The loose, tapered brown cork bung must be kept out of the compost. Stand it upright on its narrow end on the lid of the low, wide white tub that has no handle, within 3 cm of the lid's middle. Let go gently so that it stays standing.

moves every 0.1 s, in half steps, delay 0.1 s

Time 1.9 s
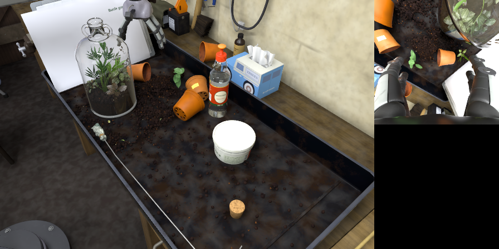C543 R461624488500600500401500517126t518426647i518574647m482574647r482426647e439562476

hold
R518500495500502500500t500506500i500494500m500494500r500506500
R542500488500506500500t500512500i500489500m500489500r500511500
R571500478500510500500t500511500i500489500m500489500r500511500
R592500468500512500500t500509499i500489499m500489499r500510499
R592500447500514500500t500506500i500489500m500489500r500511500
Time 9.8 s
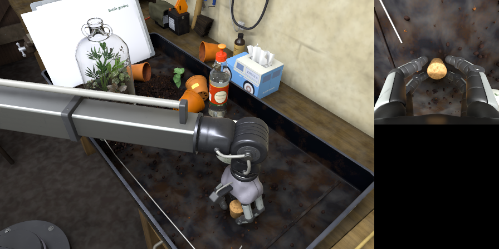C543 R532665349500600500438500578033t518476647i518525647m482525647r482476647e507604354

Rt500505500i500495500m500495500r500505500
Rt500505500i500495500m500495500r500506500
Rt500505500i500495500m500495500r500506500
Rt500505500i500495500m500495500r500506500
Rt500505500i500495500m500495500r500506500
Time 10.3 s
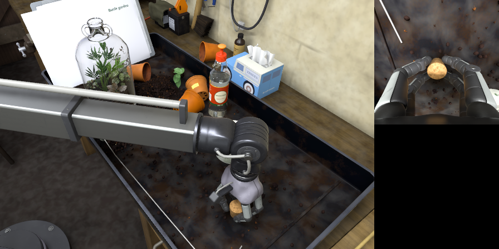C543 R532665349500600500438500578018t518484647i518518647m482518647r482483647e507604354

Rt500501499i500498499m500498499r500503499
Rt500504498i500493497m500493497r500507497
Rt500508496i500488495m500488495r500512494
Rt500509496i500487495m500487495r500513494
hold
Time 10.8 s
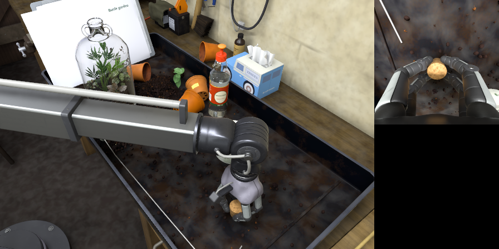C543 R532665349500600500438500578012t519486646i518515646m482515646r482487646e507604354

hold
hold
Rt499506498
hold
hold
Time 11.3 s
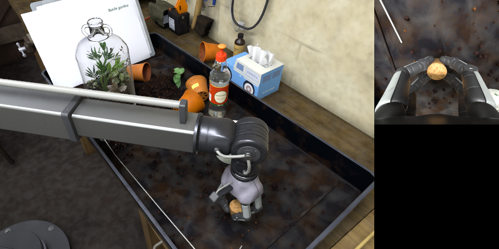C543 R532665349500600500438500578009t519489645i518514645m482513645r482488646e507604354

hold
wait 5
R500490500e500490500
R500476500e500476500
R500458500m500493497e500462500
R500446500e502456501
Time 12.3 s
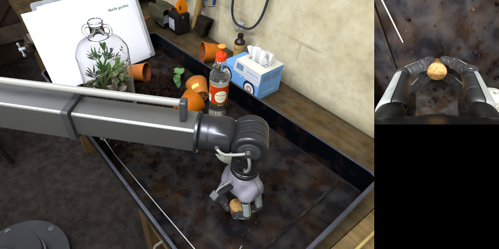C543 R532663349500600500438500578008t519490645i518514646m482511645r482488646e507602354

R500440500e502452501
R500440500e502452501
R500440500e500454500
R500442500e500454500
R500440500e500454500
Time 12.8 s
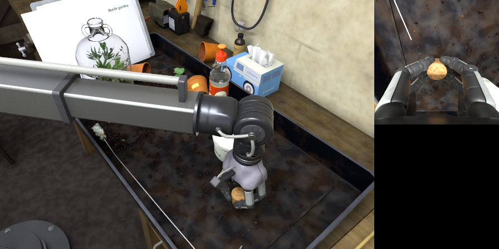C543 R532651349500600500438500578008t519490645i518514646m482511645r482488646e507589354

R500446500e502454501
R500458500e502458501
hold
hold
hold
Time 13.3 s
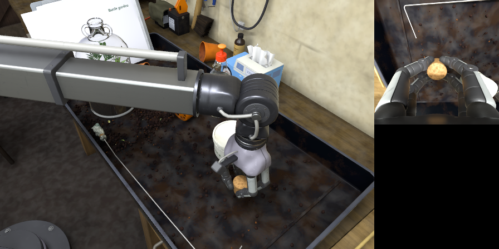C543 R532640349500600500438500578009t519489646i518513645m482513645r482488645e507579354

hold
hold
R502500526500498500500
R502500554500494500500
R501500583500490500500
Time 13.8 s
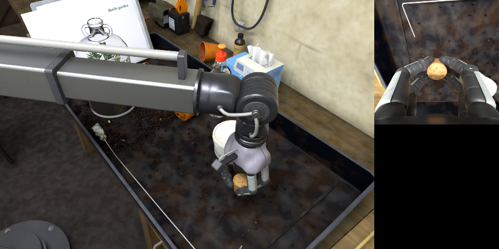C543 R532641352500600500437500578009t519488646i518513645m482513645r482488645e507579356

R501500598500488500500
R503500606500486500500
R503500609500486500500
R502500603500486500500
R503500602500488500500
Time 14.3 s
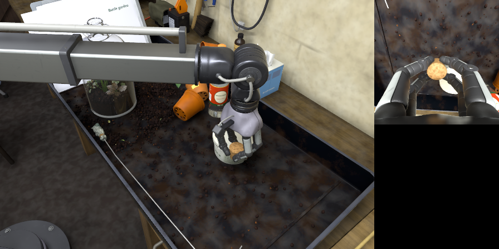C543 R532641378500600500429500570009t519488646i518513645m482513645r482488645e507579378

R503500599502488501500
R503500592502488501500
R502500574500490500500
R502500554501494498500
R501500530
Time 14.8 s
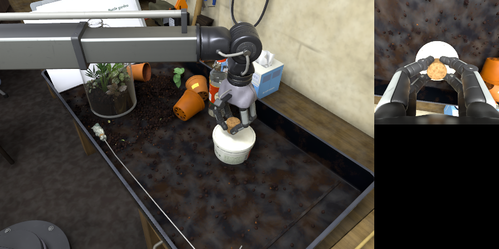C543 R532641401500600499422500563009t519488646i518513645m482513645r482488645e508579399

hold
hold
hold
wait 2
R500510500e502510501
R500524500e502524501
